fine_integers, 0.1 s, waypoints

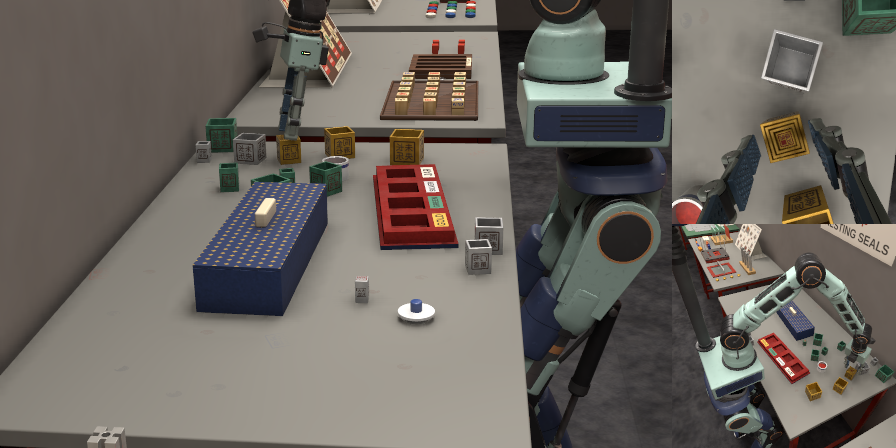R 536 -205 75, 19 6 -98, 32 -95 0, 53. Base. Camera 212 1762 614, 11 -93 -35, -99 -11 -3
53563,-20520,7485,-30539,-5088,-3099,5322,0,0,0

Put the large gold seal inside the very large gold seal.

53740,-20299,6685,-30873,-5125,-976,5326,-32,69,-7
